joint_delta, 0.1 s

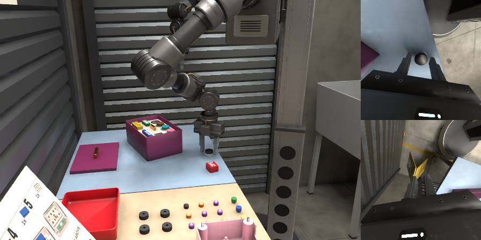R joints 94 40 -113 114 -70 -5 -75, 461 -280 257, 0 0 -100, -84 54 0, 19. L joints 50 29 -126 120 -53 -57 -106, 178 219 25, 0 0 -100, -99 15 0, 45. Torso joints 928. Base. Camera -83 1327 553, 30 -89 -33, -95 -31 -2

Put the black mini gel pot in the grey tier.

R500500500501500500501500 L496504500493515500483492 B500500500
